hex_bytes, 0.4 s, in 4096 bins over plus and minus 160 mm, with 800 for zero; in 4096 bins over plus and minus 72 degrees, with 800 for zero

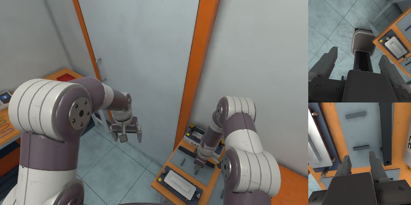R 242 818 360, -1 100 -1, 57 1 82, 42. L -115 576 372, 0 100 0, 100 0 -5, 94. Base. Camera 902, 0 69 72, 100 0 0

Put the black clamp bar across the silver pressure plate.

6F3AEC8357FF7FB7EA8E57FF8047FF800800800000800800800
